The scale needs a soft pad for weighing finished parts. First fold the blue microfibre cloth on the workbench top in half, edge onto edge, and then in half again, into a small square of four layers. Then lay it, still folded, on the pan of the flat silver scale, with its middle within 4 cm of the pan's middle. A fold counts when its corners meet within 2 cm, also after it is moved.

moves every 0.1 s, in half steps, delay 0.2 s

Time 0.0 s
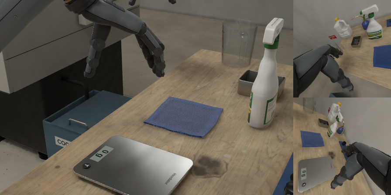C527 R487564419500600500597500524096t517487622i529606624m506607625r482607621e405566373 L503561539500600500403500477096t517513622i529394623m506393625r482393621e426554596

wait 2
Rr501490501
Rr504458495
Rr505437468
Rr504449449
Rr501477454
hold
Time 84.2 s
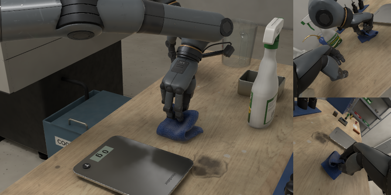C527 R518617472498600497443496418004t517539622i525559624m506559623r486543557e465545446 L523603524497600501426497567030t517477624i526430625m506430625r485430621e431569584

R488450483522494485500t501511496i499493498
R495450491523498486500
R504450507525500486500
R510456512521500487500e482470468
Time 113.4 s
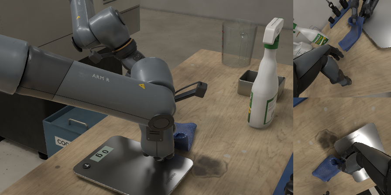C527 R508617443513553584492585448002t517539623i524557624m506557625r486543557e427539383 L495616487494598521407487534076t517499624i528408625m506407625r483407621e439550568

L500500500
hold
hold
R499500503 L499500503
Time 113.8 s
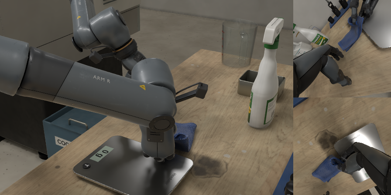C527 R509617443513553584492585448002t517539623i524557624m506557625r486543558e427539383 L495616487493598521407486534076t517499624i528408625m506407625r483407621e439550568

hold
hold
hold
L505496496496516501500t500495500i500505500m500505500r501506500
L512494492492530500500t500489500i499511500m500511500r501512500
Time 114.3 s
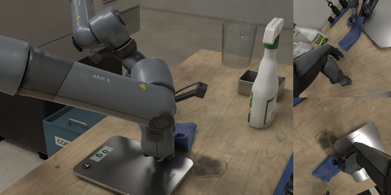C527 R509618443513553584492585448002t517539623i524557624m506557625r486543557e427539383 L495616487493598521407486534076t517499624i528408625m506407625r483407621e439550568

L519494488489534499500t500489500i499512500m500512500r501513500
L522496483489534499500t500489500i499511500m500512500r501511500
L523498480490534501500t500491500i500505500m500505500r500505500
L523500480490534501500t500498500i500504500m500505500r500504500
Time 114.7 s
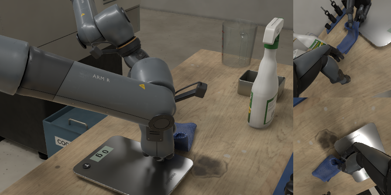C527 R508618443513553584492585448002t517539623i524557624m506557625r486543557e427539383 L498615485497598517414488550057t517491624i527417625m506416625r484417621e438552571

L524502482489534499500t500498500m500502500r500502500e504506492
L526504483489534499500t500498500i500503500
L524506484489534499500t501489498i499507499m500504499
L522508483490536501500t500498500i500501500m500501500
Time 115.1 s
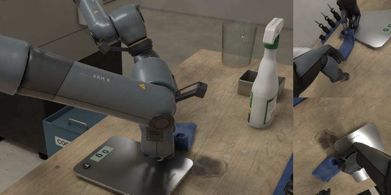C527 R509617443513553584492585448002t517539623i524557624m506557625r486543557e427538383 L504615480500600509433493574044t517484624i526424625m506424625r485424621e439554568

L524508484489536499500t500501500i500498500
L524512482489534499500m500498500
L522514485491530499500
L519514486493526498500
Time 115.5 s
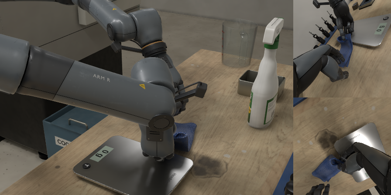C527 R509618443513553584492585448002t517539623i524557624m506557625r486543557e427539383 L509617477501600502452499587038t517480623i526426625m506425625r485424621e439558565

L510520493497516499500
L503526497503506501500
L500522500
L500516500503500501500
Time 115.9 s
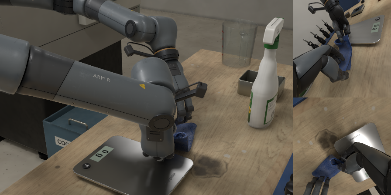C527 R509618443513553584492585448002t517539623i524557624m506557625r486543557e427539383 L513622474501600497469503595041t517482623i526424625m506424624r485424621e440564556

L500508500502500499500
hold
hold
L501500497507500502500t500498500i500503500m500502500r500502500
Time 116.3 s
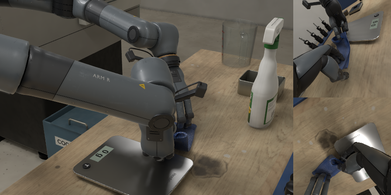C527 R508617443513553584492585448002t517539623i524557624m506557625r486543557e427538383 L513624474500600499469501595041t517482623i526425625m506424624r485424621e440565555

L503500495512500505500t500495500i500502500m500501500r501505500
L502500493511500503500t501483497i499509499m500504500r500505500
L502500493509500501500t500496500i500504500
L502500493509500503500t500499500i500504500m500504500r500504500
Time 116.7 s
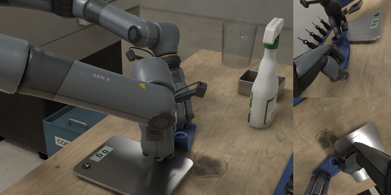C527 R508618443513553584492585448002t517539623i524557624m506557625r486543557e427539383 L513624473499600504469496595036t517478623i526427625m506426624r485427621e440564550

L502500493512500505500t499501501i500503500m500504500r500504500
L504500492514500504500m500504501r500504500
L503500491516500505500m500503501e490480436
L503500495511500503500t501491498i500505499m500502500r500504500e494482454
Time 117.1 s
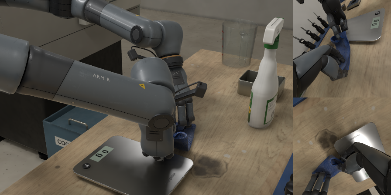C527 R508617443513553584492585448002t517539623i524557624m506557625r486543557e427539383 L513624472497599510469489595026t517474623i525432624m506430624r486432621e440562544

L500500500504500501500t502477493i499512497m500505498r500504500
Lt503472489i499515495m500507497r500504500
L501502502t502484494i499510497m500505498r500503500
Lt501497499i500504499m500502500r500503500
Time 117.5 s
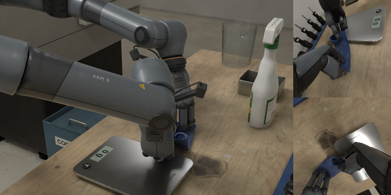C527 R508618443513553584492585448002t517539623i524557624m506557625r486543557e427539383 L513623471494598518470481593003t518458620i525441622m506436623r486437621e439559536

Lt500501501i500503500m500499501r500503500
Lt500504502i500501500
Lt500505502i500501500m500499501r500502500
Lt500505502i500499501r500502500
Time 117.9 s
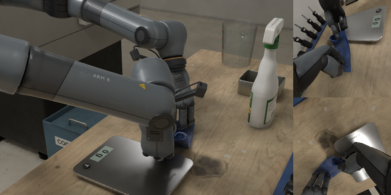C527 R508618443513553584492585448002t517539623i524557624m506557625r486543558e427539383 L514624471494598518470481593000t517457620i525441623m506439623r486441621e439559535

L499500498t500505502m500499501
Lt500504502i500498501m500499501
Lt500503501r500501500
hold
